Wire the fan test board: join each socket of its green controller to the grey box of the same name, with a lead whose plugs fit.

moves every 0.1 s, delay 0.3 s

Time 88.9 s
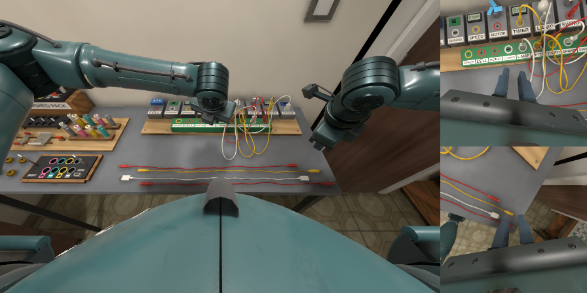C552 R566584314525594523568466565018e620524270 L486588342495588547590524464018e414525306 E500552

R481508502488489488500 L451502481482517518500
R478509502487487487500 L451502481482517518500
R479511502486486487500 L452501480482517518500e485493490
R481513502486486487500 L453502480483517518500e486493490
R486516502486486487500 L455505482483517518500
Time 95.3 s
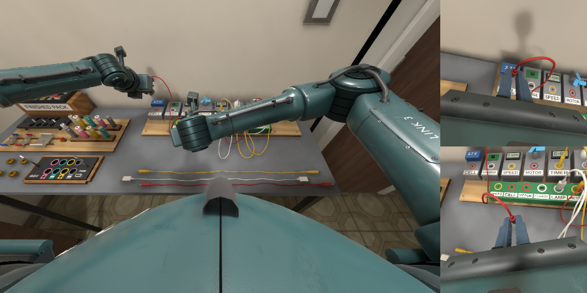C552 R473595336480571568596500528010e557543310 L428592385502571570600500497010e383536288 E500552

L500511499
hold
L500500500
hold
hold
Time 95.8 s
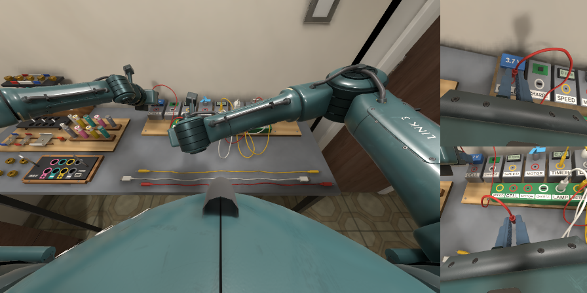C552 R473595336480571568596500528010e556542310 L428602385502571570600500497010e384540288 E500552

L499502498
L498504497
L498506497500499499500
L499507498
L499508499500500500500
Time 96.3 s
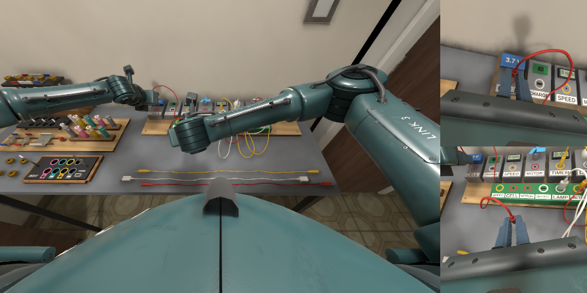C552 R473595336480571568596500528010e556542310 L427602384502571570600500497010e384540288 E500552

L499509499
L500512499
L500515499
L500516499
L500516499
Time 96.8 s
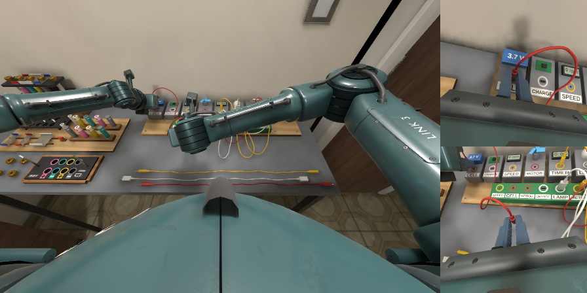C552 R473595336480571568596500528010e556542310 L427605384503571571600499497010e383542288 E500552

L500514498
hold
hold
L500511499
L500507499
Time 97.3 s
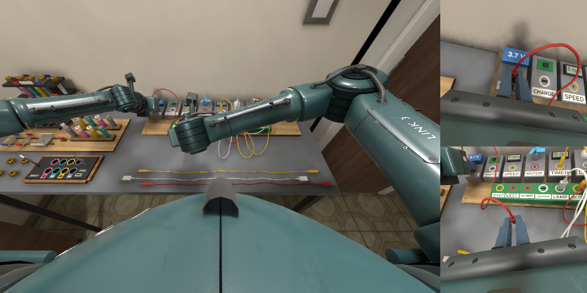C552 R473595336480571568596500528010e556542310 L427607384502569572600500497010e383544288 E500552

L500504500
L500500500498500500510
hold
L500498501
hold
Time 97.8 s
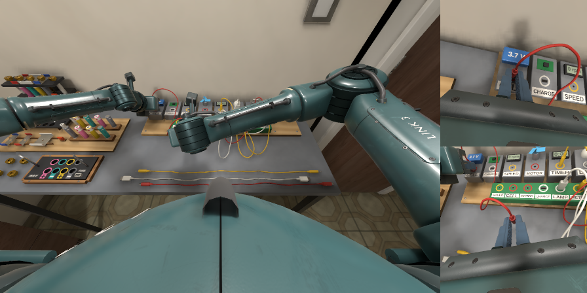C552 R473595336480571568596500528010e556542310 L427607383502571570600500497016e384543288 E500552

L500498500
L500495497
L500490494
L499482489e491488491
R500500500 L499475484500500500497
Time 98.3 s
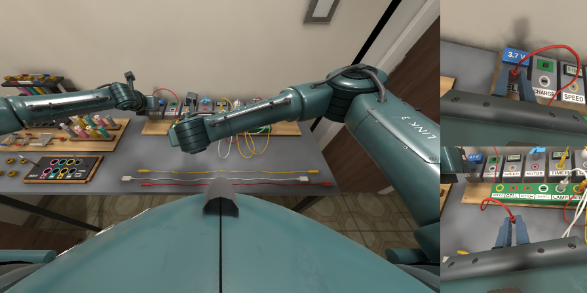C552 R473595336480571568596500528010e556542310 L427606383502571570600499497020e383543287 E500552

R499497503 L498469477499501501500
R498493509 L498468470497503503500
R495483521 L493474461492507507500
R493476532 L488483453488512512500
R490475542 L483491447485516516500
